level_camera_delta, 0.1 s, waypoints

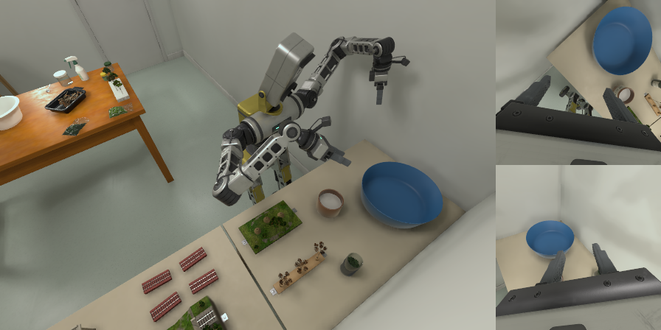R 275 627 515, 86 47 -19, 1 -38 -92, 52. L 545 683 915, 21 96 -16, -37 -8 -93, 100. Base. Camera 1095, -5 78 62, 100 7 0

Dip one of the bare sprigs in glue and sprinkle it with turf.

R515516486497505495500 L515524510499501501500
